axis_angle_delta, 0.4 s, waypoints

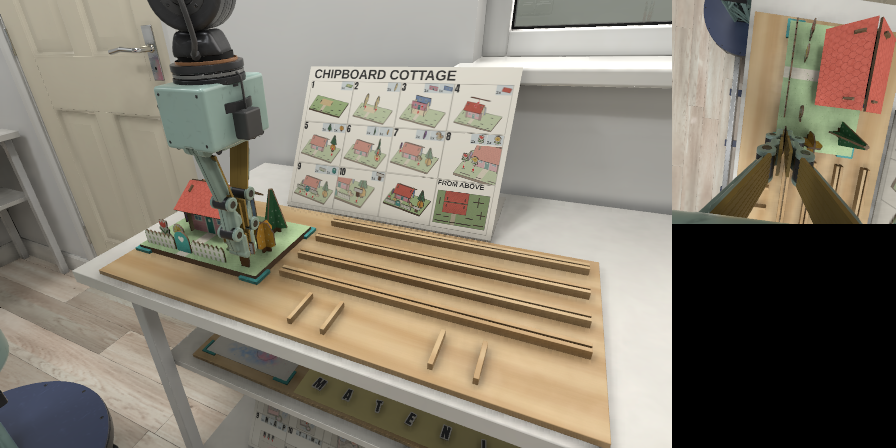R 316 -562 67, 0 1 -100, 100 0 0, 2. Base. Camera -94 -961 382, 77 43 -47, 46 -89 -6

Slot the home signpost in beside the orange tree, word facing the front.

position: -0.2 0.0 -0.3; rotation: -0.97 -0.24 -0.05 0.3; gripper: 0.0
base: 0.0 0.0 0.0
